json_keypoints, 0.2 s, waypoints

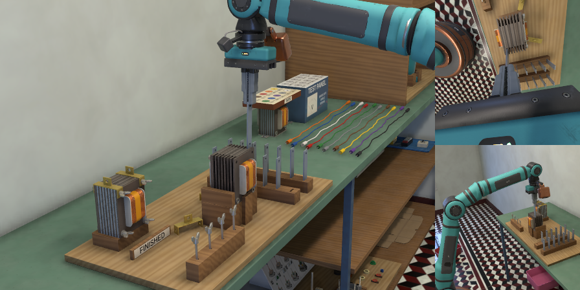R 770 105 310, -1 5 -100, 99 15 0, 3. Base. Camera -61 1214 653, 61 -73 -31, -77 -64 -3
{"arm": {"points": [770.8, 98.6, 429.7, 758.3, 103.0, 309.9, 780.9, 106.5, 309.9]}, "base": [0.0, 0.0, 0.000]}

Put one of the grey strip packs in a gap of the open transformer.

{"arm": {"points": [770.1, 100.2, 409.8, 759.0, 104.0, 290.0, 779.1, 107.1, 289.9]}, "base": [0.1, -0.1, 0.000]}
